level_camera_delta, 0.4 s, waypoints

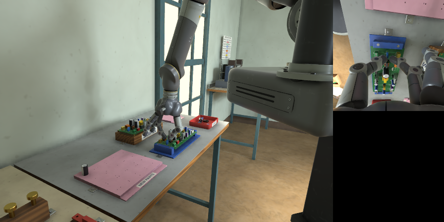R 8 357 893, -5 100 4, -88 -6 46, 5, tips 0 -16 174, 30 96 176, 0 13 177, -30 95 176. Base. Camera 419, 0 26 96, 100 -1 0

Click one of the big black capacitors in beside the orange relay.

R500494500500500500506t500497502i500527484m500503501r500526484 B500500500
